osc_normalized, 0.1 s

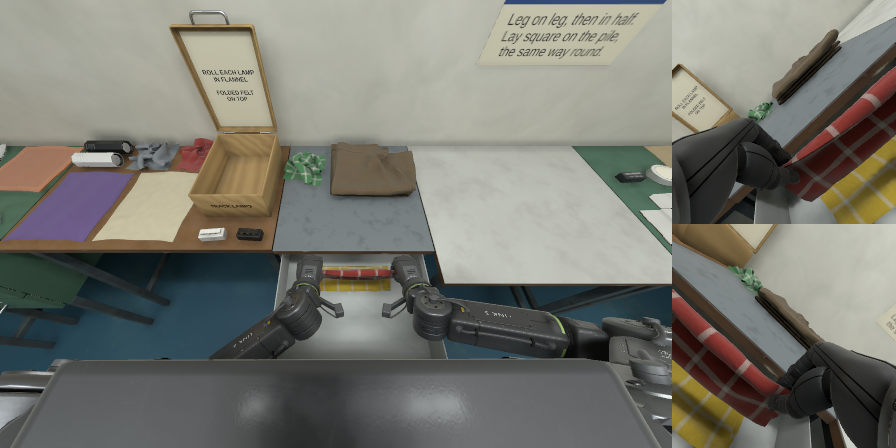R 366 -166 790, 33 2 -94, 94 5 33, 1, tips 12 28 106, 17 42 105, 3 42 106, -10 38 103, -23 40 92. L 367 49 791, 33 -2 -95, -94 6 -33, 0, tips 13 -31 106, 18 -43 106, 4 -42 108, -10 -39 102, -23 -40 92. Base. Head 0 56. Camera 122 -1 1387, 56 0 -83, 0 -100 0

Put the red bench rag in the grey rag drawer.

[-0.013, -0.001, -0.084, 0.000, 0.000, 0.000, 1.00, 0.000, 0.000, 0.000, 0.000, 0.000, 0.000, 0.000, 0.000, 0.000, 0.000, 0.000, 0.000, 0.000, 0.000, 0.000, -0.016, 0.001, -0.086, 0.002, 0.017, 0.000, 1.00, 0.000, 0.000, 0.000, 0.000, 0.000, 0.000, 0.000, 0.000, 0.000, 0.000, 0.000, 0.000, 0.000, 0.000, 0.000, 0.000, 0.000, 0.000, 0.000, 0.000]
